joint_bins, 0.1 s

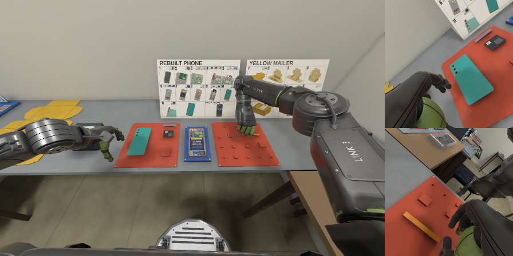R joints 93 17 -114 43 -61 114 16, 515 -232 34, -3 0 -100, -99 -14 3, 7, tips 17 31 107, 18 63 108, 7 44 74, -10 40 66, -22 39 60. L joints 123 86 -126 138 57 -66 61, 383 311 76, 0 0 -100, -100 -4 0, 80, tips 16 1 125, 24 -94 126, 7 -94 125, -10 -40 66, -22 -39 59. Torso joints 327. Base. Camera 102 4 492, 69 2 -73, 3 -100 0

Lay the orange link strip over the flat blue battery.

128 127 128 125 129 129 129 19 128 128 128 128 128 128 128 128 128 128 128 128 128 128 128 128 128 128 128 128 128 128 211 128 128 128 128 128 128 128 128 128 128 128 128 128 128 128 128 128 128 128
